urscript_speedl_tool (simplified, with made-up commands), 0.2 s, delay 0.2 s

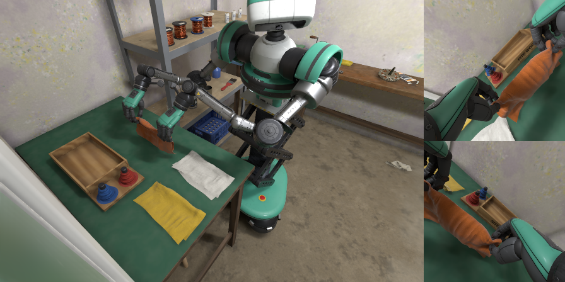R -346 588 778, -6 100 -8, -52 -9 -85, 0, tips 15 43 122, 21 57 125, 4 58 124, -13 55 122, -27 56 109. L -189 580 653, -8 99 -7, 78 10 62, 0, tips 16 -43 123, 22 -58 126, 3 -56 125, -13 -52 122, -28 -54 109. Base. Camera 1488, -1 68 73, 100 1 0

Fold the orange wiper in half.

right: speedl(in_tool([0.001, 0.002, -0.003, 0.00, 0.00, 0.00]), a=5)
right: rq_move(255)
right: set_thumb([0.000, 0.000, 0.000])
right: set_index([0.000, 0.000, 0.000])
right: set_middle([0.000, 0.000, 0.000])
right: set_ring([0.000, 0.000, 0.000])
right: set_little([0.000, 0.000, 0.000])
left: speedl(in_tool([0.000, -0.002, -0.002, 0.00, 0.00, 0.00]), a=5)
left: rq_move(255)
left: set_thumb([0.000, 0.000, 0.000])
left: set_index([0.000, 0.000, 0.000])
left: set_middle([0.000, 0.000, 0.000])
left: set_ring([0.000, 0.000, 0.000])
left: set_little([0.000, 0.000, 0.000])
set_base([0.000, 0.000, 0.00])
